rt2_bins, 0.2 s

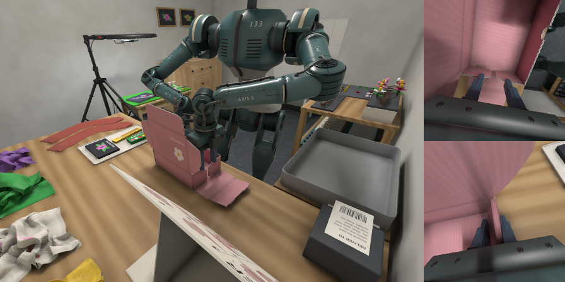R 470 -129 29, 64 -9 -77, -15 -99 -1, 26. L 474 76 72, -3 0 -100, -98 19 3, 44. Base. Camera 886 370 450, -72 -48 -51, -55 84 -2

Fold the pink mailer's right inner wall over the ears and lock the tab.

0 127 127 128 129 128 127 218 128 128 128 128 128 128 151 128 128 128
